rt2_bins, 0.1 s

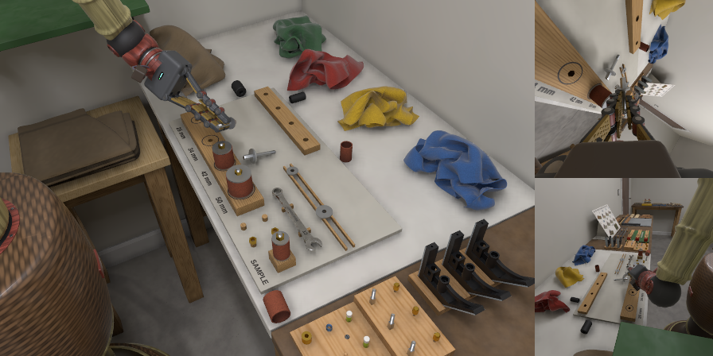R 526 95 118, 40 -81 -43, 63 -9 77, 6. Base. Camera 310 -681 705, 27 67 -69, 90 -43 -7

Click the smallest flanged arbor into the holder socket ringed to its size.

0 126 132 127 114 135 143 254 128 128 128
